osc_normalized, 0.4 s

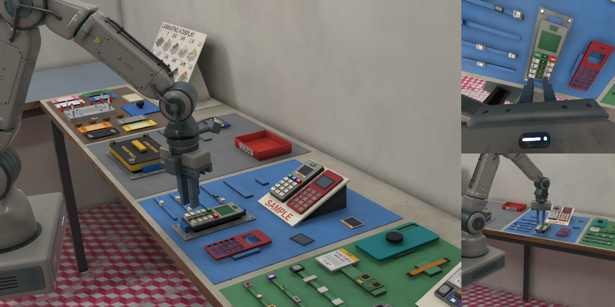R 480 -104 72, 0 0 -100, 61 -79 0, 18. Base. Camera 404 -1283 631, 13 92 -36, 98 -17 -7

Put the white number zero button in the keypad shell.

[0.015, 0.205, 0.018, 0.001, 0.004, 0.451, 0.67, 0.000, 0.000, 0.000]
